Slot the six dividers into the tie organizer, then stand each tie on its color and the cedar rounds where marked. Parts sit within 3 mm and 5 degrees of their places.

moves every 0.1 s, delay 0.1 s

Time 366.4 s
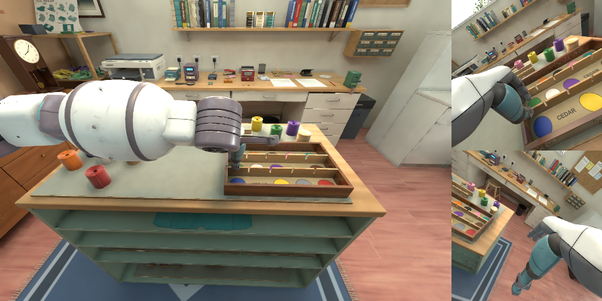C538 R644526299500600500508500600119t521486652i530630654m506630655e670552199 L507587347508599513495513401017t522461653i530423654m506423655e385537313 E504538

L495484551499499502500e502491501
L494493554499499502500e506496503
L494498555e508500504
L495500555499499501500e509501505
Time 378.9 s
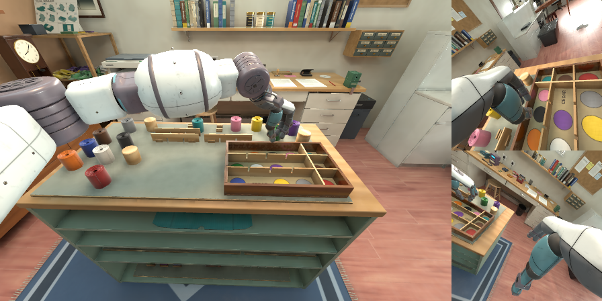C538 R644526299500600500508500600119t521486652i530630654m506630655e670552199 L543582371507600504420508440018t521461653i529423655m505423654e408537323 E504538

L468499520500480501500
L468501520500480501500
L468500520500480501500
L468501520500481501500e488495495
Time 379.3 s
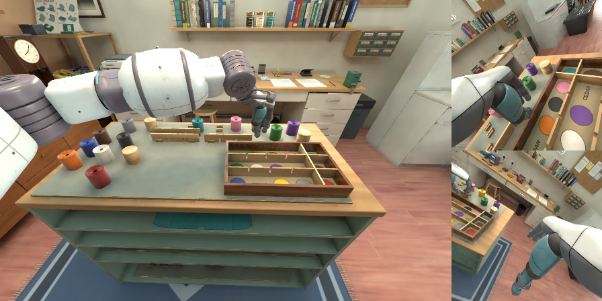C538 R644526299500600500508500600119t521486652i530630654m506630655e670553199 L530582380505600505441507420018t521461653i529423655m505423654e401536321 E504538

L468501520501480501500e491494496
L468501520501480501500e491497496
L468501520500480501500e494496497
L468502521500480501500
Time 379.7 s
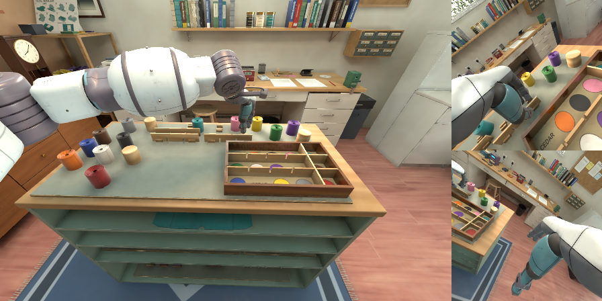C538 R644526299500600500508500600119t521486652i530630654m506630655e670552199 L516582388503600507465508407018t521461653i529423655m505423654e397535319 E504538

L469505520500481501500
L471507518500482501500
L479510513500486501500
L489510508501491501500
